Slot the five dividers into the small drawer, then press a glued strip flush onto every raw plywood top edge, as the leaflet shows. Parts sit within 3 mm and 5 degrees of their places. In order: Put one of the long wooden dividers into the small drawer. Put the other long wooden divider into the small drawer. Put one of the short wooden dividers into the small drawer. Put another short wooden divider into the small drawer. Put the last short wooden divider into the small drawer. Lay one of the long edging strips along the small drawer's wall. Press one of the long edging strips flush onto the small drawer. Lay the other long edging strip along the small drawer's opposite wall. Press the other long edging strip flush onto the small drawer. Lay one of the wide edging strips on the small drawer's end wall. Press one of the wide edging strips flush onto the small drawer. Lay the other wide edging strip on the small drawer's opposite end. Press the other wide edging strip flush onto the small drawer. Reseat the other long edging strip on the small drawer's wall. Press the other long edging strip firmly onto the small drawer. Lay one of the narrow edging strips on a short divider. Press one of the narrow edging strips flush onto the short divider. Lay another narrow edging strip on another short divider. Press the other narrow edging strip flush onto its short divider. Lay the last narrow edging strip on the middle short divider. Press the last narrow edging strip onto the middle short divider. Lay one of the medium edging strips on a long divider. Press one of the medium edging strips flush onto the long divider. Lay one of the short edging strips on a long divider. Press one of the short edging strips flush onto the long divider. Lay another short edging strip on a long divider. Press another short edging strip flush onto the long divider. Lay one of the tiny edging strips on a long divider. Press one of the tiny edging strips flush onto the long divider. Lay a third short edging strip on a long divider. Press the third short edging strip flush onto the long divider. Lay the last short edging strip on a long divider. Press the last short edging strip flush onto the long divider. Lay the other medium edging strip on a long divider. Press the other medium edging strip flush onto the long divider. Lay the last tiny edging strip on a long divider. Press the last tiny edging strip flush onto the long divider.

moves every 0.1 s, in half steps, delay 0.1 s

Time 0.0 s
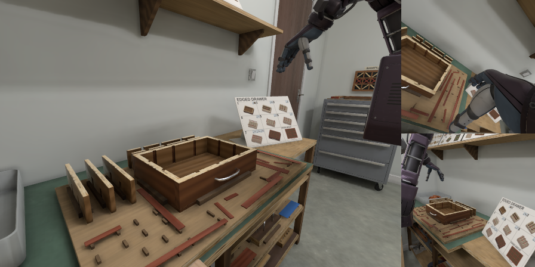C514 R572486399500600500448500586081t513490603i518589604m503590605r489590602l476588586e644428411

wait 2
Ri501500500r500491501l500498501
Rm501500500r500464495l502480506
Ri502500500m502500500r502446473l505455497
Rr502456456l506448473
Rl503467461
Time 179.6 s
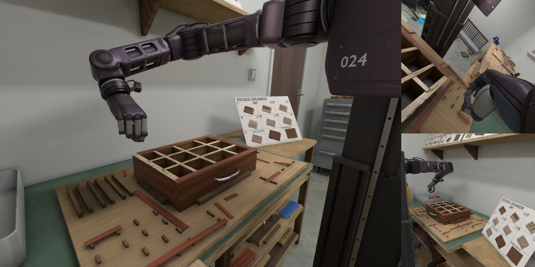C514 R463535355500600499574499432000t514533590i516542591m505536557r492534551l482534546e494469403

R500580497t500489502i498514501m500501503
R502598499t500489501i498514501m500501503l500500501
R503608498m500500502r500500502l500500501e484548464
R503602498t500497499i500503500m500500502r500499503l501499503
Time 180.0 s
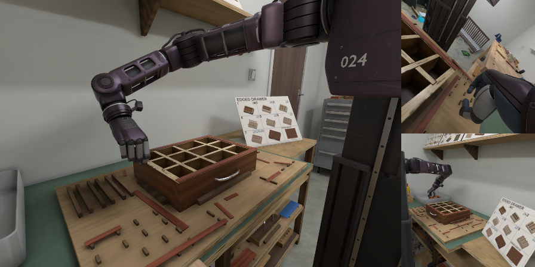C514 R462552355501600500573500432011t514523591i514556592m505537560r492534553l482534547e491477398

R502588499
R502564499
R502542499m500500501
R502520499
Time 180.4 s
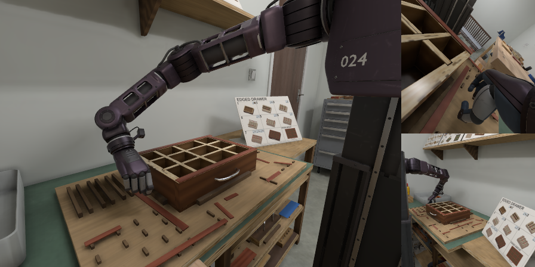C514 R462567355501600500573500432013t514521590i514557592m505537562r492533556l483533550e490484393

hold
hold
hold
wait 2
R503476498500498500500
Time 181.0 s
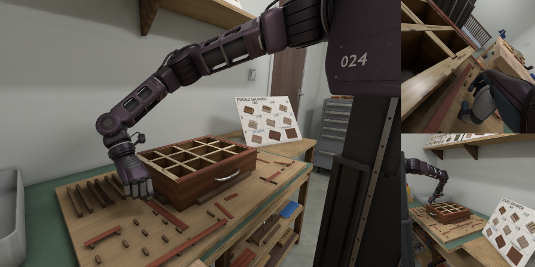C514 R462570355500600500573500432013t514521590i514557592m505537562r492533556l483533550e490486392

R505454497500494500500t500497500i500503500
R511428492502482499500e497454517
R519420489503466498500e493450507
R527426483505452497500e488454494
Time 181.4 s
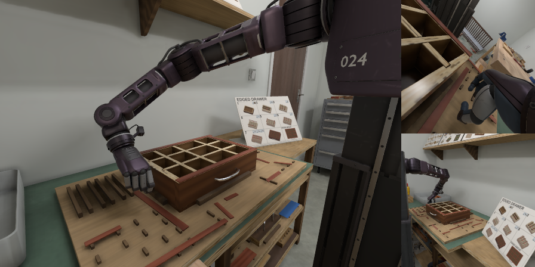C514 R464560354500600501578500438017t514519590i514560592m505537562r492533556l483533550e489479395

R532444480507444495500e485460479
R535464477508440497500e479460463
R534476478508438497500e476468456
R534488478508438497500e479472453
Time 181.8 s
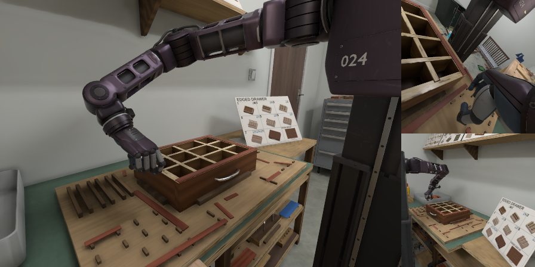C514 R470550350501600505596501472018t514518590i514560592m505537562r492533556l483533550e485471389

R534492478507438500500e480474451
R535494477507438500500e480472448
R537498479507438500500e486478449
R537500479507438500500e487482448
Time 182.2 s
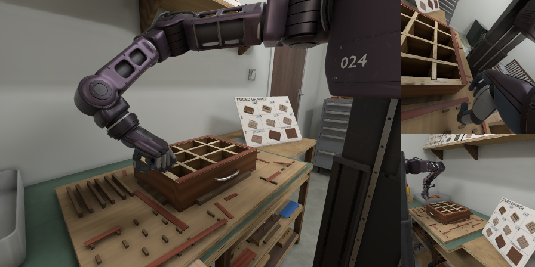C514 R475549347498600510599501510018t514518590i514560592m505537562r492533556l483533550e482467381

R537500479507438503500e488472442
R537504479505440504500e490472434
R535512480505442504500
R532540482505450504500
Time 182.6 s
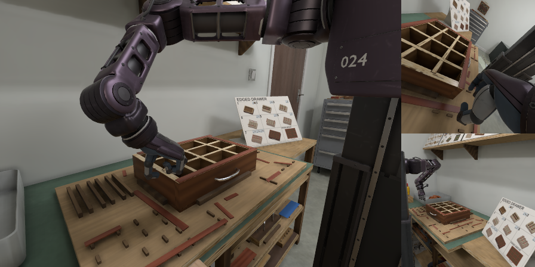C514 R482549343492599512586501551018t514518590i514560592m505537562r492533556l483533550e480462369

R525564487504462502500
R514580492501478502500
R506578498
R502566499
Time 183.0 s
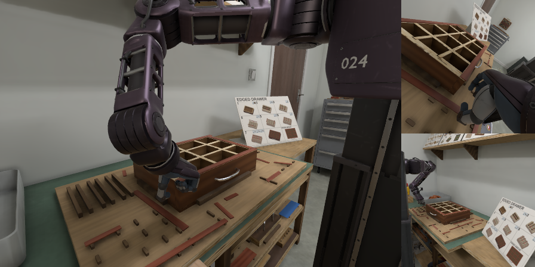C514 R486560340487598512568500573018t514518590i514560592m505537562r492533556l483533550e479468359

R502550499500500500500
R502528499
hold
hold
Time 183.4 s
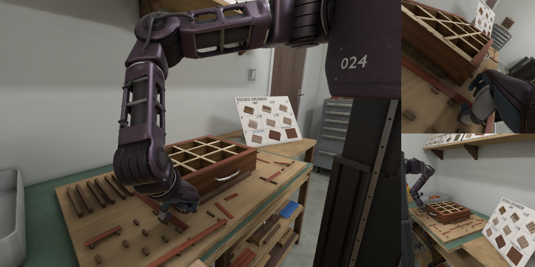C514 R486571340487598512568500573018t514518590i514560592m505537562r492533556l483533550e480477356

hold
hold
R503510498
R504520499
R504526499
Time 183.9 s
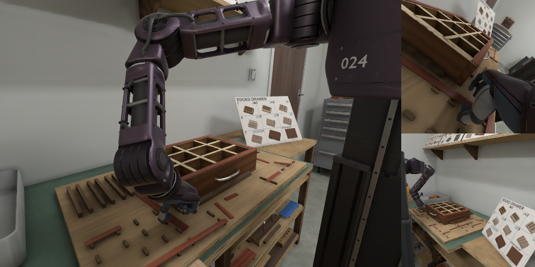C514 R486572340487598512568500573018t514518590i514560592m505537562r492533556l483533550e480478356

R502522499
R502516499
R502510499
hold
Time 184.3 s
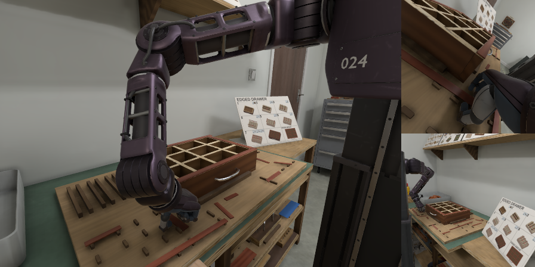C514 R487576340487598512568500573018t514518590i514560592m505537562r492533556l483533550e480482355

hold
Rt500505500i500495500
hold
Ri500495500
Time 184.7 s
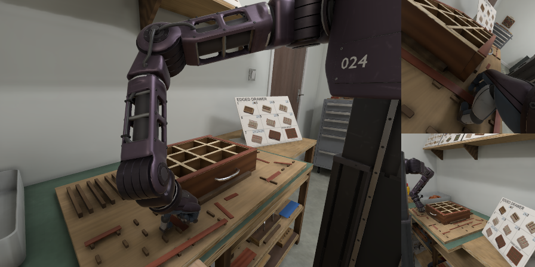C514 R487577340487598512568500573013t514521591i514557592m505537562r492533556l483533550e480482355

Ri500495500
Rt500501500i500495500
Rt501502500i501495500
Rt501503500i501495500
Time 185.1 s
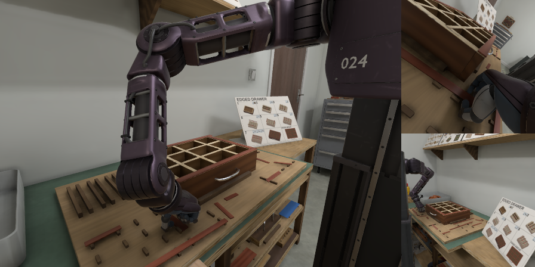C514 R487577340487598512568500573008t514524591i515552592m505537562r492533556l483533550e480482355

Rt500503500i500499500
Rt500500499i500498499r500500499
Rt500503498i501496497m500500498r500500498l500500498
Ri501495497m500500497r500500497
R502494499t500504499i501495498l500500498
R502486499t500505498i500494497m500500497r500500497l500500498
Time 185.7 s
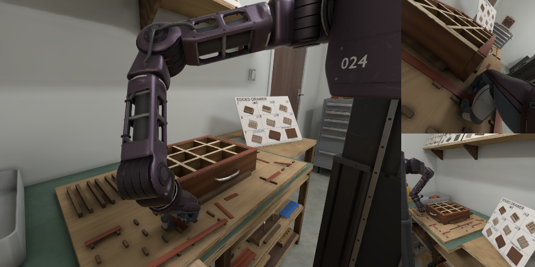C514 R487577340487598512568500573007t515525590i515551592m505537560r492533554l482533548e480482355

R502482499
R500482497501502502500i501494498m500500497r500500498l500500498
R491486491501510502500r500500498l501501498
R480492485500518500500
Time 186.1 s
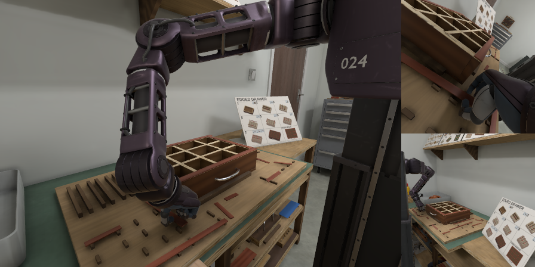C514 R486574340487598512569500573007t514525591i515551592m505537557r492533551l482533546e480480356

R473498483500522500500i501494497m500500498r500500498l500501498
R472500481500522500500
R472498481500522500500
R472498481498524501500m500500498r499501499l500501499e502506489
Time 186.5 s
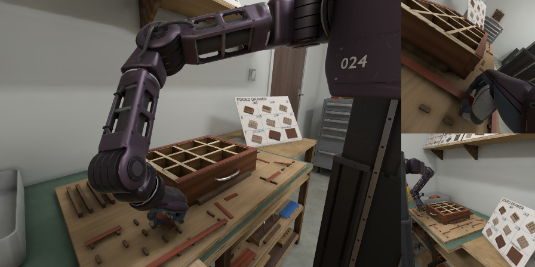C514 R480573336489598514580500560007t514525591i515551592m505537555r492533549l482534544e480482355

R472500481498524501500
R472500481500524500500
R473500483500524500500
R472498481500524503500m500501499r500501499l500500499
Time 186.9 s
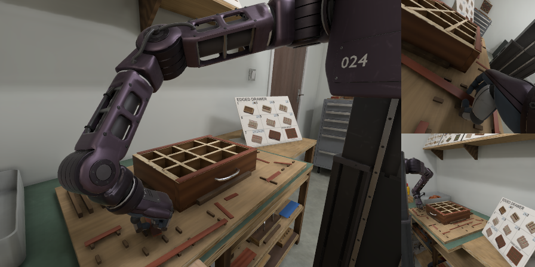C514 R475573333491598515588500547007t514525591i515551592m505537553r491534548l482535543e481483353

R470498482501524502500e507512478
R473500483500522500500e506508467
R477504485500518500500e508504463
R484506487500514500500t501504498i501495497r500501500e508506467
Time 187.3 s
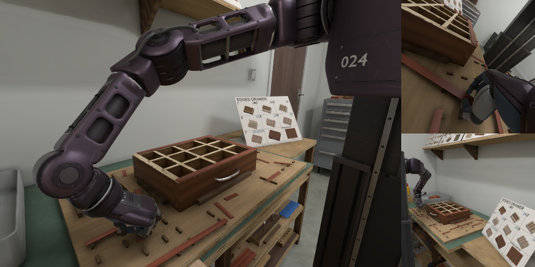C514 R469573330494598517595500533007t514525591i515551592m505538553r492535547l482535543e482486349

R490502493500508500500t500501499i500498499
R498498497t500499500i500501500r500499500
Rt499497500i499503500r500499500
Rt499494501i499506500
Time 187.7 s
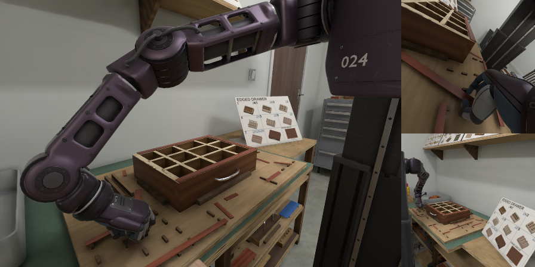C514 R467574329495598517596500528009t514524591i515551592m505538553r492535547l482535543e483487344

Ri499509500m500499504r500500503l501498502
Rt500497500m500498506r500499503l500498505
Rt500499499i500504499m500499507r500499506l500499503
Rm500500505l500500502
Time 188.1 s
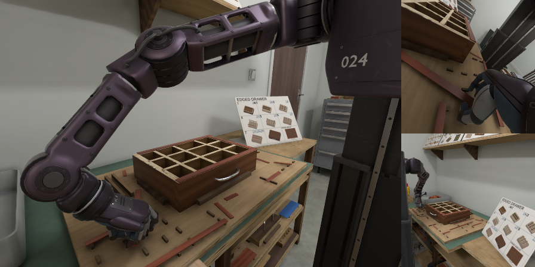C514 R467574329495598517596500528017t514519591i514560592m505536558r492534551l482533546e483487344

Rm500500504l500500501
Rr500500502
Rl500500501
R503496500l500500501
R503488500r500500501
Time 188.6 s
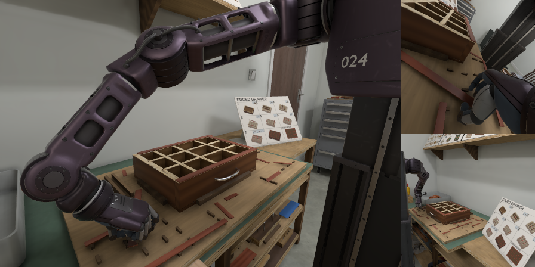C514 R467574329495598517596500528017t514519590i514560591m505536562r492533555l482533547e483487344

R502480499l500500501
R502478499l501500502
R502482499
R503488500
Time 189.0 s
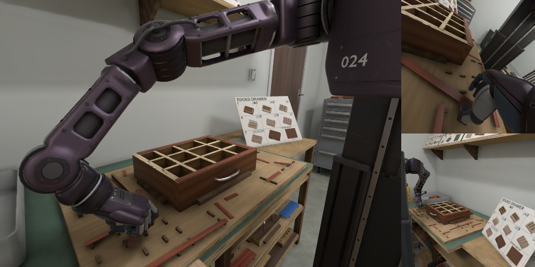C514 R467570329495598517596500528017t514519590i514560591m505536562r492533555l482533549e482484346

hold
hold
hold
R497500520501502502500
R489500543
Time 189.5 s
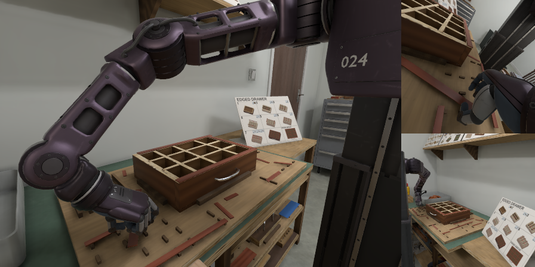C514 R467569329495598517596500528017t514519590i514560591m505536562r492533555l482533550e482483346

R479498571500502500500
R474498585500504500500e494494551
R478500577e497496544
R485500555e498498528
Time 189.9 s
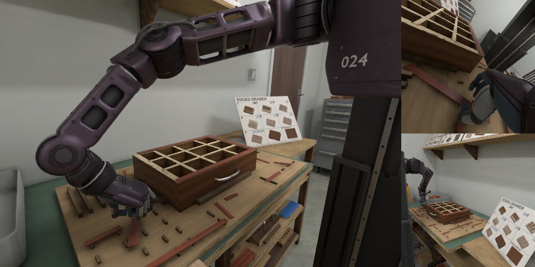C514 R463570341495598517597500526017t514519590i514560591m505536562r492533555l482533550e481482354

R494498526
R499498508
hold
hold
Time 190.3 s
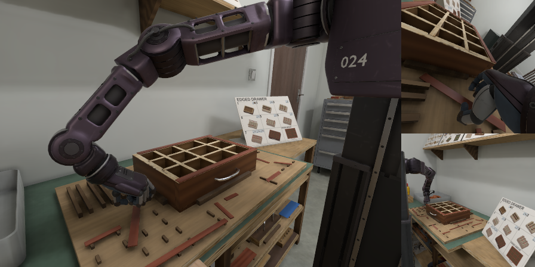C514 R461570349495598517597501525017t514519590i514560591m505536562r492533555l482533550e480482358

hold
R502508499499500498500
R503518498
R503524498
R502520499
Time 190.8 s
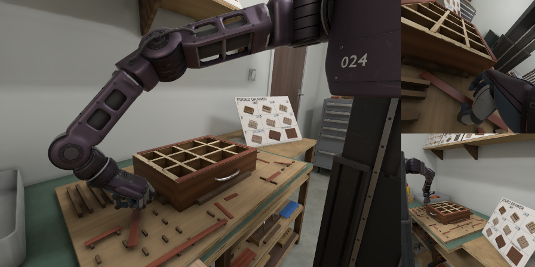C514 R461573348496598517597500525017t514519590i514560591m505536562r492533555l482533550e481485357

R502514499
R502508499
hold
hold
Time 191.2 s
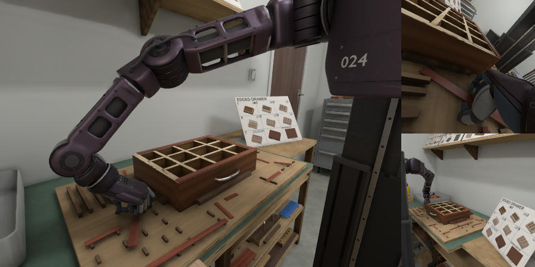C514 R461575348496598517597500526017t514519590i514560591m505536562r492533555l482533550e482487356

hold
Rt500505500i500495500
hold
hold
Rt501502500i501495500
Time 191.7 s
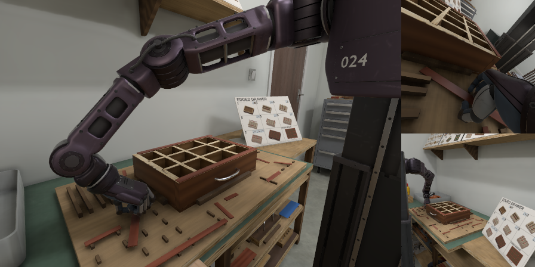C514 R461575348496598517597500526011t514522590i514556591m505536562r492533555l482533550e482488356

hold
Rt500498500i500495500
Rt499496500i500495500
Ri500495500
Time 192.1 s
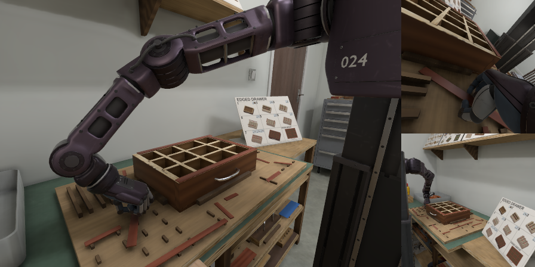C514 R461575348496598517597500525009t514522590i515551592m505536562r492533555l482533550e482487356

Rt500498500i501495500
Ri500495500
Ri500495500
Rt500502500i500499499
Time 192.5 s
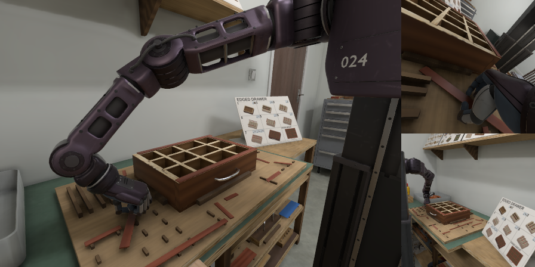C514 R461575348496598517597500525009t514520591i515546592m505536562r492533555l482533550e482487356

Rt500505499i501497498m500500499r500501499l500500499
Rt500506498i501496497m500500497r500500497l500500498
R504494499i501495497
R504486499m500500497l501500498
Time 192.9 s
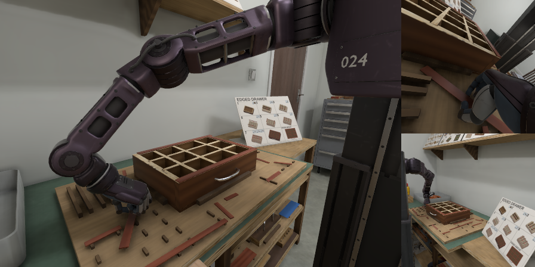C514 R461575348496598517597500525008t514522592i516548592m505536560r492534554l482533548e482487356

R503474500m500500497r500500498l501500498
R502464499r500500498e491464509
R502460499e491460509
R503462500m500500497r500500498l500500498e493464510
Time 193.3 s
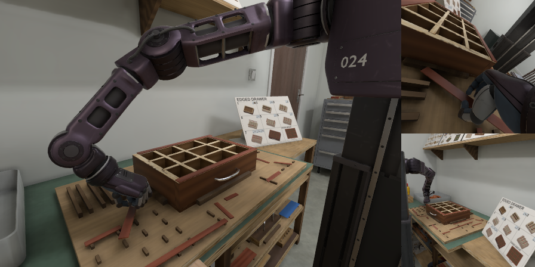C514 R461569348495598517597500526007t514522591i515548593m505536557r492533551l483533546e480481358

R503472500
hold
Rm500501498r500501498l500501499
R503498498
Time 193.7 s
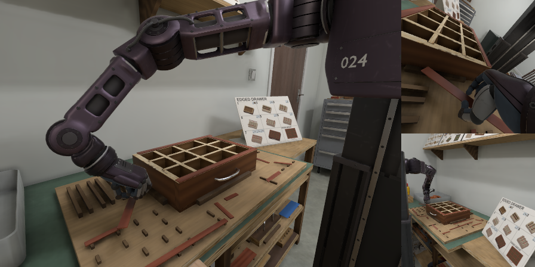C514 R461565349495598517597500526007t514522591i515548593m505536554r492533550l482533545e480477360

hold
hold
Rm500501500r499501499l500501499
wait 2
R502480499
R503458500e494464509
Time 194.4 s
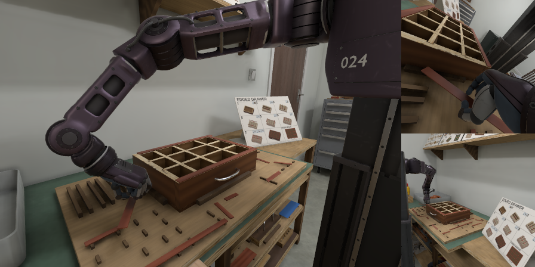C514 R461565348496598517597500525008t514522591i515548593m505538553r491535548l482535543e480477359

R502430503500498500500e495434513
R506418513501492502500r500501499
R512436538504476502500
R519468568507458503500
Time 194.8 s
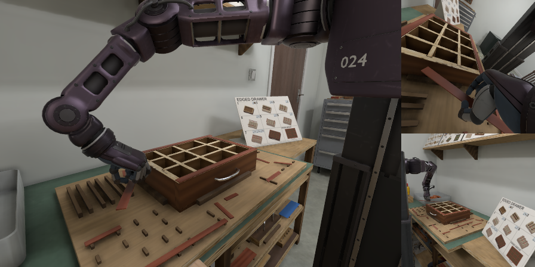C514 R461552350494598517596501529008t514522591i515548593m505538553r491535547l482535543e479463365

R524490586507446503500
R524498586507444503500
R523502577505450504500
R519504565505458504500
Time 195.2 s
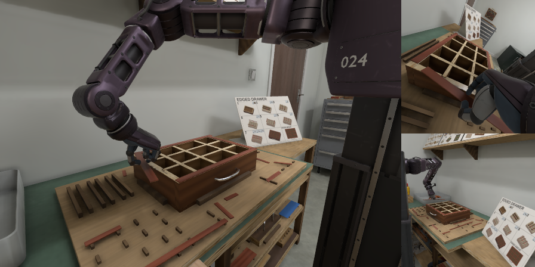C514 R465550365487598517582501558008t514522591i515548593m505538553r491536547l482535543e481459375

R513514542505472504500
R508522521504484502500
R505518507
hold
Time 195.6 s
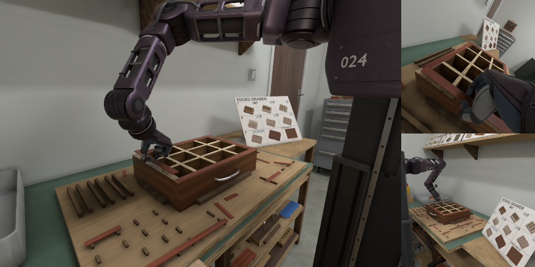C514 R467552374481597517567501574008t514522591i515548593m505538553r491536547l482535543e483460384

hold
R502498499
hold
hold
R502504499
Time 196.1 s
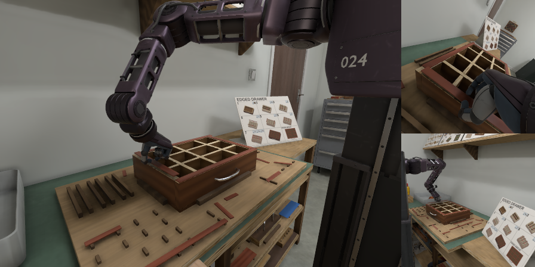C514 R467553375481597517567500574008t514522591i515548593m505538553r491536547l482535543e483461384

R503508498
R503510498
R502506499
R502506499
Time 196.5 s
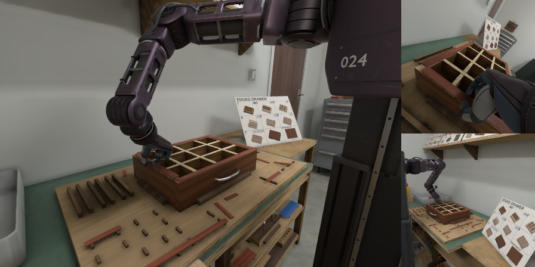C514 R467555375481597517567500574008t514522591i515548593m505538553r491536547l482535543e483462383

R502506499
R502506499
R502506499
hold
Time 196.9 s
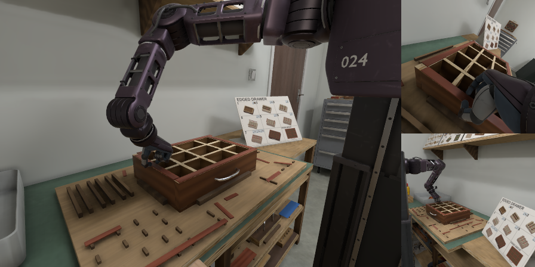C514 R467556375481597517567500574008t514523591i515549593m505538553r491536547l482535543e483463383

R502502499t499502498i501494497
R502500499t499501499i500498499
R502498499t500499500i500501500
R502496499t500497500i500503500
R500494497t499494500i499506500
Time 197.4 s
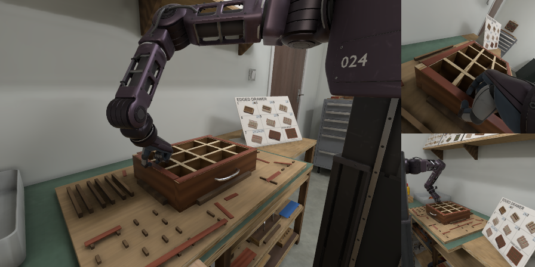C514 R467556375481597517567500574009t514522591i515549592m505538553r491536547l482535543e483463383

R496490491t499494500i498512500m500499504r500500503l500498502
R493486483t500499500i499509500m500498506r500499503l500499502
R487490475m500499506r500498506l500498505
R486496473i500501499m500500505r500500504
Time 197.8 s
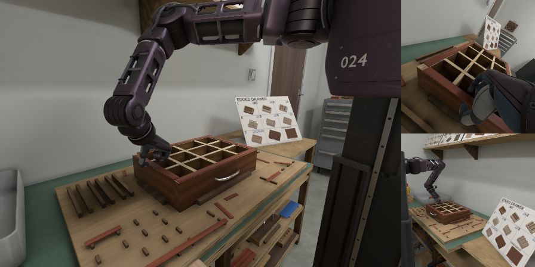C514 R466554373481597517567500574019t514517591i514559592m505537556r491535549l482534544e483462382

R489504481499500498500t500501499m500500504r500500503l500500502
R496510491r500500502l501500501
R502512499r500500502l501500501
R503514500
